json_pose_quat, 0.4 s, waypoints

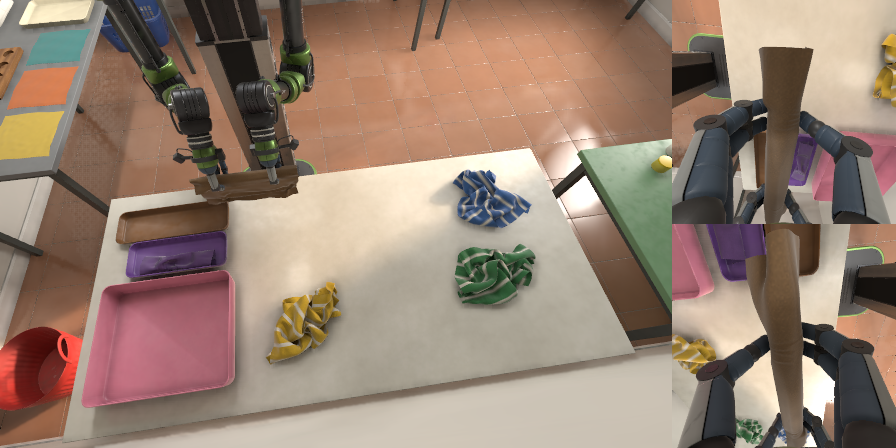R 466 -50 278, 0 0 -100, -100 0 0, 25, tips 0 -20 144, 12 22 146, -12 22 146. L 465 110 278, 0 1 -100, 100 0 0, 27, tips 0 21 144, 12 -22 146, -12 -23 146. Base. Camera 1035 225 1057, -44 5 -90, 13 99 -1
{"right": {"position": [0.466, -0.050, 0.278], "rotation": [0.001, -0.708, 0.706, -0.001], "gripper": 0.025, "thumb": [0.000, -0.020, 0.144], "index": [0.012, 0.022, 0.146], "middle": [-0.012, 0.022, 0.146]}, "left": {"position": [0.465, 0.110, 0.278], "rotation": [0.003, -0.706, -0.708, -0.002], "gripper": 0.027, "thumb": [0.000, 0.021, 0.144], "index": [0.012, -0.022, 0.146], "middle": [-0.012, -0.023, 0.146]}, "base": [0.000, 0.000, 0.000]}

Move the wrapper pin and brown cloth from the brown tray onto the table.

{"right": {"rotation": [0.001, -0.709, 0.705, 0.000], "gripper": 0.010, "thumb": [0.000, -0.006, 0.139], "index": [0.012, 0.009, 0.142], "middle": [-0.012, 0.010, 0.142]}, "left": {"position": [0.466, 0.109, 0.278], "rotation": [0.002, -0.705, -0.709, -0.003], "gripper": 0.012, "thumb": [0.000, 0.007, 0.139], "index": [0.012, -0.010, 0.142], "middle": [-0.012, -0.010, 0.142]}, "base": [0.000, 0.015, 0.000]}
